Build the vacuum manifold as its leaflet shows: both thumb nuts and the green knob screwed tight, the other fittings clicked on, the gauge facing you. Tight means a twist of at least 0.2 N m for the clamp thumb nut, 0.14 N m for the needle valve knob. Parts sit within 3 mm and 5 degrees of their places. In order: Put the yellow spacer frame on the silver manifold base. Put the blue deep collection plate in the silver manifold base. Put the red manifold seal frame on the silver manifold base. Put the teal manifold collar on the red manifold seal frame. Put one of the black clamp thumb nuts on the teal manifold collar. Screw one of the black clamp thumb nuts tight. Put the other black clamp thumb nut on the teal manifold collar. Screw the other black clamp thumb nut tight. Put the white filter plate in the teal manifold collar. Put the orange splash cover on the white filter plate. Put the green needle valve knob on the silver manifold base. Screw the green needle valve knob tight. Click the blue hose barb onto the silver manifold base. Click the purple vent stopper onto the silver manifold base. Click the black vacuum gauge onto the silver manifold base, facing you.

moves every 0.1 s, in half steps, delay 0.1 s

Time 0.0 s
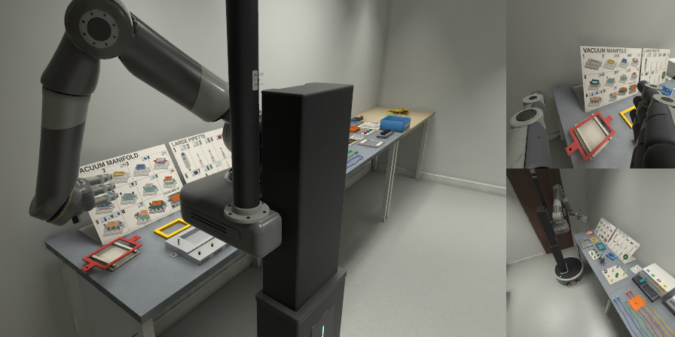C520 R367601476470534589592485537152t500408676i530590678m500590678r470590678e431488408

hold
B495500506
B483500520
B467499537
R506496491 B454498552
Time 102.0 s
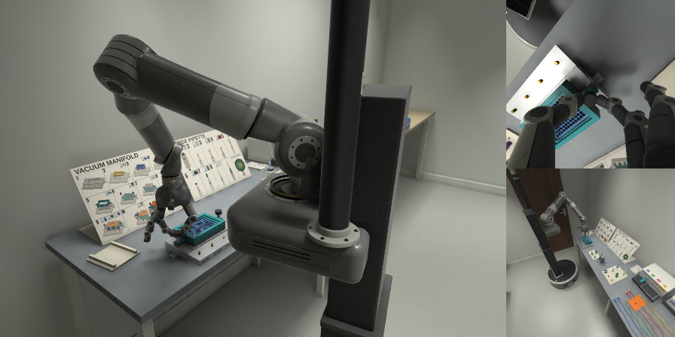C520 R431644498500600500400500495018t500477675i530595676m500519677r470595676e434508426

hold
R502498500500542500500
R502498500500580500500
R502498500500594500500
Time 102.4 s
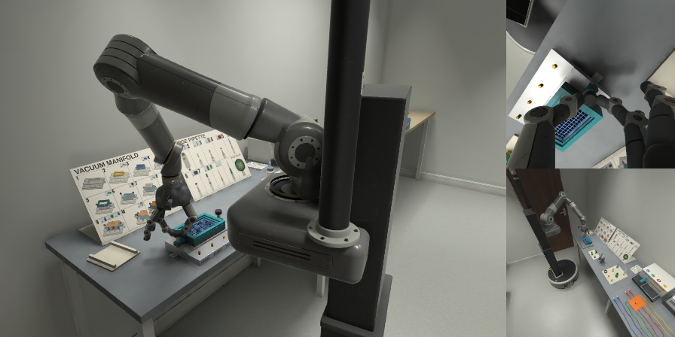C520 R431644498500600500400500509018t500477675i530595676m500519677r470595676e434508426

R501498494500586500500
R498498491498554500500
R494498489498520500500
R492496488t500532483m500454471
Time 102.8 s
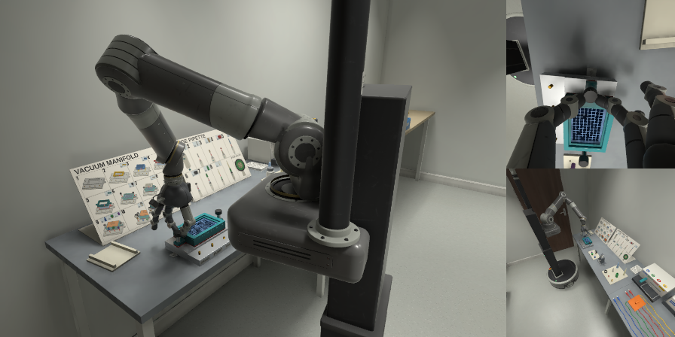C520 R433644500501600500421500561015t500479675i530595676m500518676r470595676e434508427

Rt500531484m500455473
Rt500526488m500462480
Rt500514496i500499501m500476491r500499501
Rt500489507i500498501m500499502r500497501
Rt500453509i500496502m500546508r500496502
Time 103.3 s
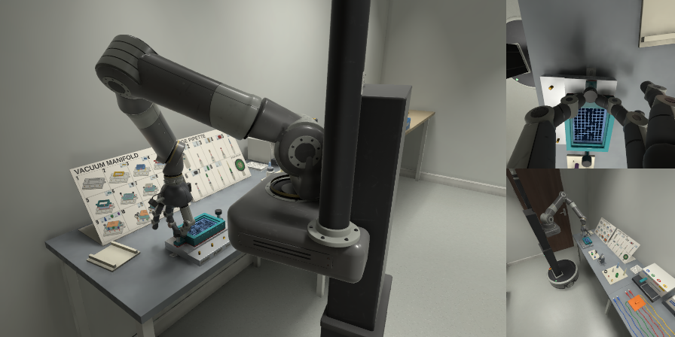C520 R433644500501600501422500563016t500479675i530595676m500518677r470595676e434508427

Rt500435501m500566502
Rm500559497r500498501
Rt500468493m500531494
Rt500484494m500515495
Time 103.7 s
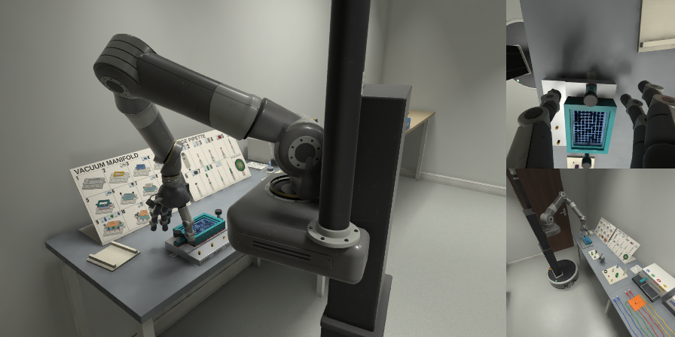C520 R431644498501600500422501562128t500424682i530591678m500576682r470591678e434507426

R500500500t500491496
Rt500499497i500495500m500499498r500495500
R500490500t500507499i500489500m500495500r500489500
R500478500t500503499i500495500m500495500r500495500e504492489
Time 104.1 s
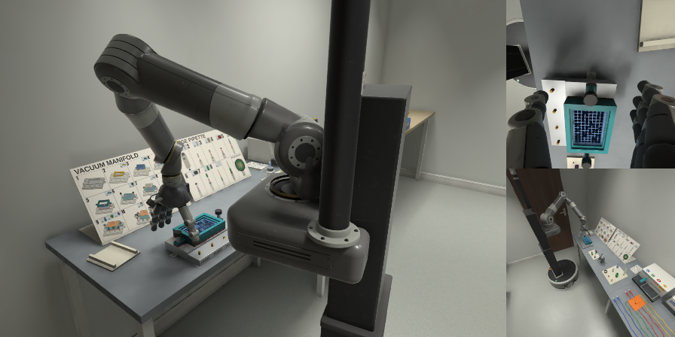C520 R431644498501600500422501562152t500411677i530589678m500588678r470589678e434507426

R500460498t500503500i500496500m500495500r500496500
R500444500i500500499m500500501r500501500
R500432500t500508502i500494501m500496501r500494501
R502428500t500501500i500498500m500498500r500498500
